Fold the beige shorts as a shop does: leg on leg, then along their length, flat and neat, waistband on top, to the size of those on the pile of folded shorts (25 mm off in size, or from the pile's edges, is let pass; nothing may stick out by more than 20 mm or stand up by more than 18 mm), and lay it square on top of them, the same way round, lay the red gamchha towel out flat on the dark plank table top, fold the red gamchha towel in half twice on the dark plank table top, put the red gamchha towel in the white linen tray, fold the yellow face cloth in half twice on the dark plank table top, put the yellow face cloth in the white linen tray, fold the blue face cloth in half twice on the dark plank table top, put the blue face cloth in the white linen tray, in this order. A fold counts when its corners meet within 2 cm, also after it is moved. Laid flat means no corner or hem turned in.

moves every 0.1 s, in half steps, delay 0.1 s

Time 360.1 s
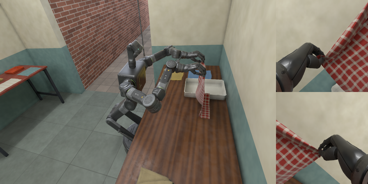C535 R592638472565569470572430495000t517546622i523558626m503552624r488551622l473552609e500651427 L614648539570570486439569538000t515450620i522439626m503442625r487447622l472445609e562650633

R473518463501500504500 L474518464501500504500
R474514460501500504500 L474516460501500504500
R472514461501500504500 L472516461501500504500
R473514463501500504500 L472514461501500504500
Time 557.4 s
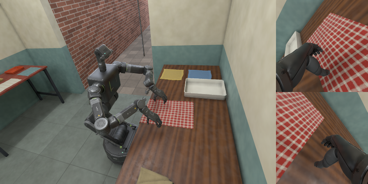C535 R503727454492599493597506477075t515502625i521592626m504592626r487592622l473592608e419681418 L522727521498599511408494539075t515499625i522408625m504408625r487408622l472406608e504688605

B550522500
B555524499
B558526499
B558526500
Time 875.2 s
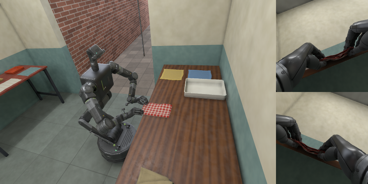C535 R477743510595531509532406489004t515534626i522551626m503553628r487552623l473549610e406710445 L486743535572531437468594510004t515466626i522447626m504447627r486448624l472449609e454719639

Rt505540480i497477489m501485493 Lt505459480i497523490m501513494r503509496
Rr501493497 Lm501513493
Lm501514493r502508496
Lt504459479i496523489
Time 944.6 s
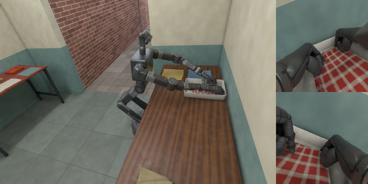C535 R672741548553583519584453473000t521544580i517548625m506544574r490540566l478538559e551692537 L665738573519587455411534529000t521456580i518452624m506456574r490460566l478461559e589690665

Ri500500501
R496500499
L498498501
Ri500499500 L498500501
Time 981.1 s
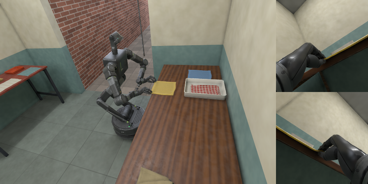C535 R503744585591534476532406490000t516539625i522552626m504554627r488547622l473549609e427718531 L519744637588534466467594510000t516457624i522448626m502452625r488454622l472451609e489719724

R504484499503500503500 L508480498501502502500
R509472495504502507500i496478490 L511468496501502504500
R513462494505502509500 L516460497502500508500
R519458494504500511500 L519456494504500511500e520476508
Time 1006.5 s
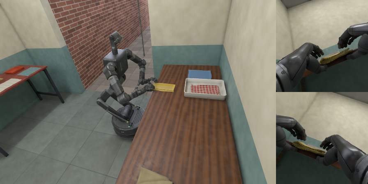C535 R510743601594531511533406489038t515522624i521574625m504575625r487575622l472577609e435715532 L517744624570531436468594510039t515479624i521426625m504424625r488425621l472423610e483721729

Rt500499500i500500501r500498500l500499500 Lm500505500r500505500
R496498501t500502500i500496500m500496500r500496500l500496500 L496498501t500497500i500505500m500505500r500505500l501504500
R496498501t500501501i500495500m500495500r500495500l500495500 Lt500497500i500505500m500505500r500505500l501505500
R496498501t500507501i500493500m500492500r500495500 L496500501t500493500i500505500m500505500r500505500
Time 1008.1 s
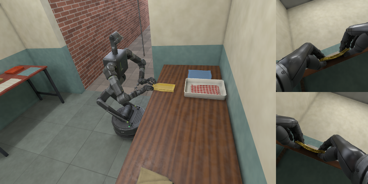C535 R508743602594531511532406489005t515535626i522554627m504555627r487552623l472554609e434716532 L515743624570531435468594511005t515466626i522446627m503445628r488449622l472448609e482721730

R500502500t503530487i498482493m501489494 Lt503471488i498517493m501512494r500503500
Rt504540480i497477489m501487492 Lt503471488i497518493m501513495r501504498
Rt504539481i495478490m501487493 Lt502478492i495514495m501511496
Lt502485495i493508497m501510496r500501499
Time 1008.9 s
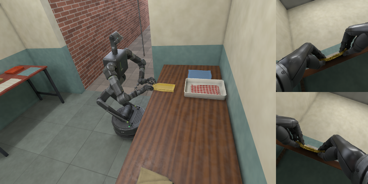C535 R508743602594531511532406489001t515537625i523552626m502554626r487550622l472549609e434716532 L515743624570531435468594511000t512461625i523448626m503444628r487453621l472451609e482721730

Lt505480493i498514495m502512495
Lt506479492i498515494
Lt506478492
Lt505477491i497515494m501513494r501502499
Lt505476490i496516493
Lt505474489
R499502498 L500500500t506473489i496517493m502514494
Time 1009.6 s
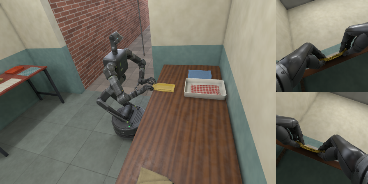C535 R508743602594531511532406489001t515537625i523552626m502554626r487549622l472549609e434716532 L515743624570531435469594511000t512461625i524448626m503444628r488454621l472451609e482721730

R501492497 L503492501501498504500t506473488
R505480496502500506500 L506480500502498506500t507472487i497519492m501514493
R512468492502500508500 L512468498501498508500t508471487i500520492m500514493
R516458491501500510500 L518458496501500510500t508469486i499520491m501514493
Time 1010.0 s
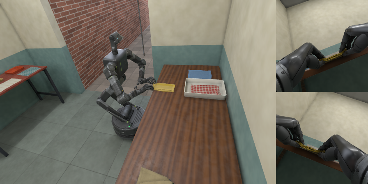C535 R508741602594533512534407489000t515538625i523552626m502553626r487547621l472549609e434715532 L516741624569533436466593511000t511461624i522448626m503446628r488455620l472451609e482721730

R522456491504500511500 L523456495504500513500t507468485i497520491m502513493e520476510
R524458490505500515500 L527456493505500515500t508467484e523476507
R527460487506500517500e512466479 L529460493506498517500t508466484i497521490m502514493e523476505
R529462486506500519500e513464481 L529462491506500517500t508465483i497522490
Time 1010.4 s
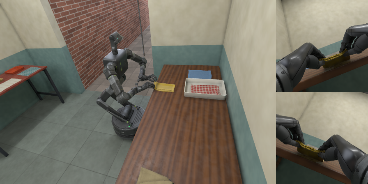C535 R513733600590541513542410487000t515537625i523552626m502553626r487547621l472549609e435710528 L520733622566541437457589513000t511461624i522448626m502447627r488455620l472451609e486717732

R529464486506502519500e513464483 L530464490507500517500t508464482r500501500
R528466489506502517500 L530468490507500517500t508463481i496523489m502515492
R528468489506500517500 L529468491506500519500
R527470487506500517500 L529470491506500517500
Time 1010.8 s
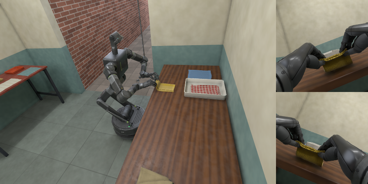C535 R518727598585551514553417483000t515537625i523552626m502553626r487547621l472549609e437704525 L525727620560551439447583517000t511461625i522449626m501447627r488456620l472451609e490713732

R527472487506500517500 L529472491506500517500r500501500
R527472487506500517500 L529474491506500517500
R527474487506500517500 L529476491506500517500
R527478487506500517500 L527478491507500517500
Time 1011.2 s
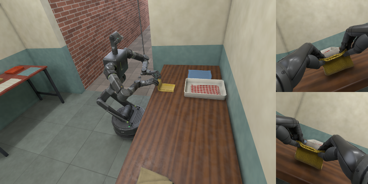C535 R523723596578560517562424480000t515537625i523552626m502553626r487547621l472549609e439698522 L531723618553560441437575520000t511461625i522449626m501448627r488457620l472451609e494708731

R527482487504500518500 L527480491507500517500
R527482487504500518500e517464493 L527482491506500517500
R527482487506502517500e517464494 L527484491506498517500
R525484488506502517500 L527486491506498517500
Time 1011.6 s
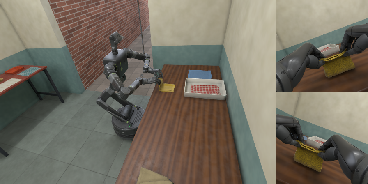C535 R529720594571568519571433478000t515537625i523552626m502553626r487547621l472549609e442692521 L536720616546568443429567523000t511461625i522449626m501448627r488457620l472451609e499704729

R525486488506500517500 L527488491507500517500
R525490488506500517500 L525490492506500517500
R525492488506500517500 L525492494506500517500e524470488
R525496488506500517500 L527496493506500517500e522470489
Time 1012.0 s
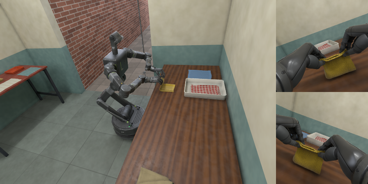C535 R534719592562575522578443475000t515537625i523552626m502553626r487547621l472549609e444687520 L541719614537575446422557525000t511461625i522449626m501448627r488457620l472451609e503699726

R525498488504500518500 L527500493507500517500e519472488
R527498487504502518500 L527502491507500517500e516476484
R525502488506502517500 L527504493506500517500e516478484
R524504488505500515500t505539480i496477489m502487494 L527504493505500515500
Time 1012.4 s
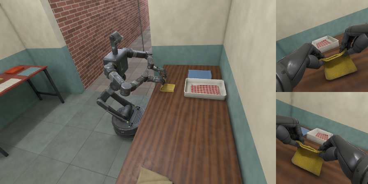C535 R538719591553581525584453473000t515537625i523552626m503553626r487547621l472549609e447682520 L546719613528581449416546527000t511461625i522449626m501448627r488457620l472451609e507694724

R520504491504500513500 L522506495504500513500
R516502491503500510500 L516504497503498510500
hold
hold
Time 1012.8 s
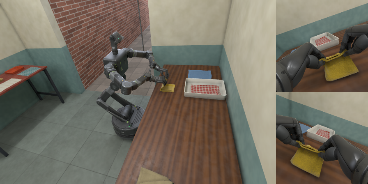C535 R542721589546584528588461472000t515538625i522552626m501551626r487547621l472549609e449679521 L549721611521584451412538528000t511461625i522449626m501448627r488457620l472451609e509691721

L501498502502500499500
hold
R499498498
hold
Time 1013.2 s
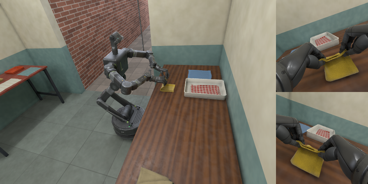C535 R542721589546584528588461472000t515538625i522552626m501551626r487547621l472549609e450679521 L549720611521585451412538528000t511461625i522449626m501448627r488457620l472451609e510691721

R501500497501502502500 L503502503501500502500
R507500496502502506500 L507504502501500504500
R512504492501502510500 L512508498505500509500
R518508490502500514500 L518510496506500513500
R520510489503500516500e517476507 L522510495507500515500
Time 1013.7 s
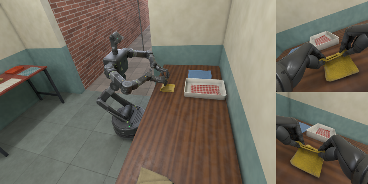C535 R543722589543586528589465471000t515538625i522552626m501551626r487547621l472549609e451678522 L550722611518586452411535529000t511461625i522449626m501448627r488457620l472451609e510690720

R522508489505502515500e518474509 L522512495505500515500
R522510489503502516500e518478511 L522512495505500515500
R522510489506500517500 L522512495505498515500
R520512489504500518500 L522514497507498515500
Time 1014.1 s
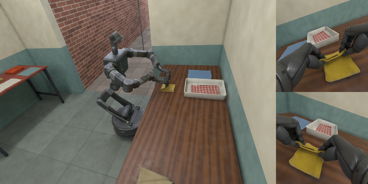C535 R547724588534589531592475470000t515538625i522552626m501551626r487547621l472549609e454674524 L554724609509589455408525530000t511461625i522449626m501448627r488457620l472451609e512687717

R520512489505500515500 L522514495507500515500
R520514489503502516500 L522516495507500515500
R520514489505502515500 L520518496505500515500
R520516489503500516500 L520518498506500517500
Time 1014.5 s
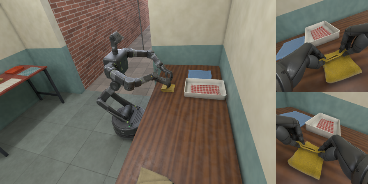C535 R551728586524591534594487469000t515538625i522552626m501551626r487547621l472549609e457672526 L558727608500591458406514531000t511461625i522449626m501448627r488457620l472451609e514685713

R518518490505500515500 L520518498506500517500e510486474
R518518490506500517500 L520518496507500515500
R517516488506500517500e521490520 L520518496507500515500
R518516490503500516500e522492522 L518520496507500515500
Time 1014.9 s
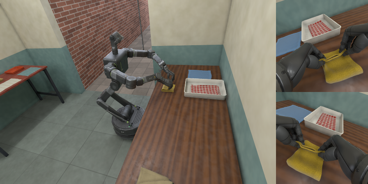C535 R554732585513592537595499469000t515538625i522552626m501551626r487547621l472549609e461671529 L561731607489592461405502531000t511461625i522450626m501448627r488457620l472451609e516683708

R516516491503502516500e523498524 L518520498507498515500
R512516492504502513500e519504521 L515518500506498513500
R510510493503500510500 L513510500504500511500
R504506494502500506500 L506506500
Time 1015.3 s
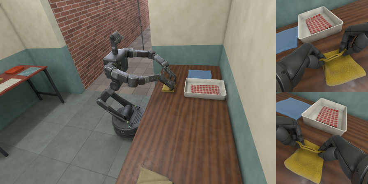C535 R558735584504591541595510469000t515538625i522552626m501551625r487547621l472549609e465670534 L564735606480591465405491530000t511461625i522450626m501448627r488457620l472451609e517683702

hold
hold
hold
R499498496498500501500t505537482m503490495l501501500 L501500504502500499500t509463482
R501498496t503528488i498484493m503493496r500502500l500502500 Lt507472489i498515493m504510495r500497500l500498501
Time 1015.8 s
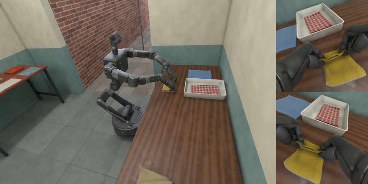C535 R558736584501591542594512469000t515538625i522552626m501551626r487547621l472549609e466670535 L565736605477591465406488531000t511461625i522450626m501448627r488457620l472451609e517683701

Rt501509496i499498498m502502498r500508500l500507500 L503500503t505492497i499498500m503499498r500493500l500492501
R503498495t500504499i499501499m502501499r500506500l499505500 L505500503t505497499m502500498r499491501l500495500
R504498494t499497500i499505499m502506500r500508500l500509500 L507500502502498499500t506504500i503494499m501496498r500492501l500492500
R504496494t499498500i499501498m501504500r500504500l500505500 L507498502t506501500i501499498m501500498r499494501l500497500
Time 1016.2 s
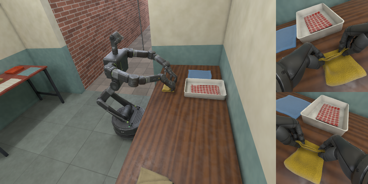C535 R559736583501591541594513469002t516538624i522556627m503554625r487553621l472554609e466670535 L566736605477591466406488531002t511461624i521445627m503444627r488451620l472445609e517683700

R505496496t499493499i499506498m501509499r500508500l500508500 L506498500t504505500i501494498m501494499r500491501l500494500
R506496498t499497499i500502499m501504499r500503500l500503500 L506496498t503503500i500496499m500498500r500494501l501497500
R506496500t499492499i500506500m500506500r500507500l501507500 L507496496t501509499i500491499m500493500r500491500l500493500
R508496498t500496500i500503501m499503500 L510496497t499504500i499497501m500497500r500496500l500496500
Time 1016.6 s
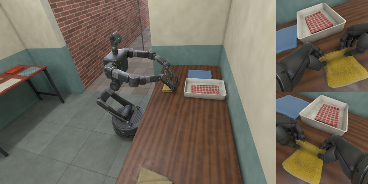C535 R560736582501591541594513469014t515533624i521561624m505562625r487560621l472562609e467671536 L567736605477591466405488530011t517466625i522440624m504440625r488441622l472439609e517683699

R510498497t500494501i500506501m499505501r500507500l500507500 L510498497t498507500i499494501m500493500r500492500l500492500
R511498496 L510498497t498503500i500498501r500495500l500495500
R510498497t500495500i500505500m500505500r500505500l500506500 L510498497t499505500i500495500m500493500r500494500l500493500
R508496498t500499500i500501500m500501500r500501500l500502500 L508496498t499502500i500498500m500498500r500498500l500498500
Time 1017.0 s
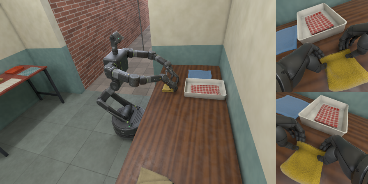C535 R562736582501591541594513469026t515527625i521567625m504567626r487567621l472569609e468671537 L570736605477591466405488530025t516473624i521433625m504434625r488433622l472431610e517683697

R506494498499500498500t500495500i500505500m500505500r500505500l500505500 L506494498t500505500i500495500m500495500r500495500l500495500
R504490499t500498500i500502500m500502500r500502500l500502500 L504492499t500503500i500498500m500498500r500498500l500498500
R502484499499500498500t500494500i500506500m500506500r500506500l500505500 L502484499499500498500t500506500i500495500m500494500r500495500l500494500
R500476500499500496500t501498500i500502500m500501500r500502500l500501500 L500476500499500496500t500503500i500498500m500498500r500498500l500498500
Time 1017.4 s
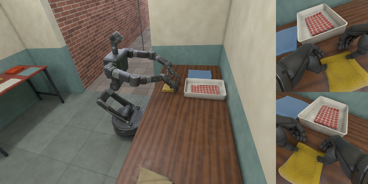C535 R564735581502591541594512469034t514522624i521571625m504572626r487572621l472574609e468671538 L571736604477591466405488530034t515478624i521429625m504428625r488428622l472426610e517683696

R497470499t501495500i500505500m500505500r500505500l500505500 L499470503t500505500i500495500m500495500r500495500l500495500
R493468498499500496500t500498500i500502500m500501500r500501500l500502500 L496470508499500496500t500502500i500498500m500498500r500498500l500498500
R490468495499500496500t500496500i500504500m500504500r500504500l500504500 L494468514499500496500t500504500i500496500m500496500r500496500l501496500
R486468494499500496500t500498500i500501500m500502500r500502500l500501500 L493468519499500496500t500502500m500498500e502482525
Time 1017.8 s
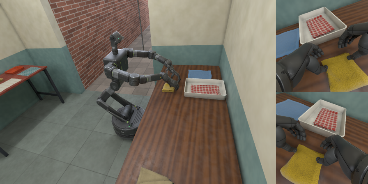C535 R564731581503592540595510469043t515518624i521576626m504576626r487576621l472578609e468669537 L572731604479591465405490530043t515482624i521424625m504424625r488423622l472421610e517681697

R486470494499500496500t500497500i500502500m500503500r500503500l500502500 L493470519499500496500t500502500m500498500
R486476496 L494476514
R491486497499500498500 L495486510499500498500
hold
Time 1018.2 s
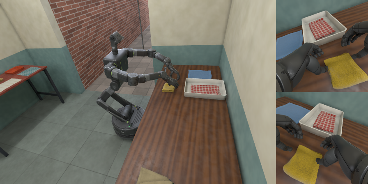C535 R562725580506592539595507469048t515515624i521578626m504579626r487579621l472580610e465666533 L571726608481592465405492530048t515485624i521422625m504421625r488421622l473419610e518678702

hold
hold
R489496493498500501500e496490495 L493498498503500501500
R482492483496500499500i500501500l501501500 L486498494504502501500
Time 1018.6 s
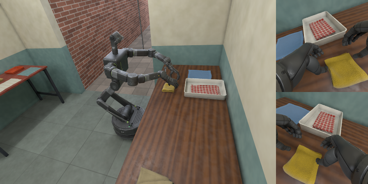C535 R561725579506592539595507469049t515515624i521578625m504579626r487579621l472581610e465666533 L571725608482592464405493530048t515485624i521422625m504421625r488421622l473419610e518678703

R471488467491500499500 L477498486507502502500
R461486458489498499500 L471498482509502501500
R456484455489498499500 L468500479509500503500
R454484456489498499500r500501500 L467502481509500503500
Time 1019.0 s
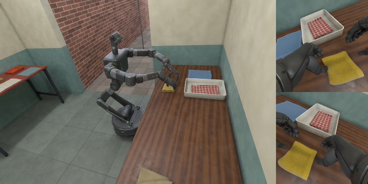C535 R556723572506594534595505469050t515515624i521579625m504579626r487579621l473582610e460663528 L566725606480593469405490531048t515485624i521422625m504421625r488421622l473419610e518677701

R453486458489500499500 L466504479510502505500
R455484460489500497500t500499500i500501500m500501500l500501500e461480471 L469502481509502503500
R454486460487500498500 L469502481509502503500
R452484461487500498500 L466502479510502505500
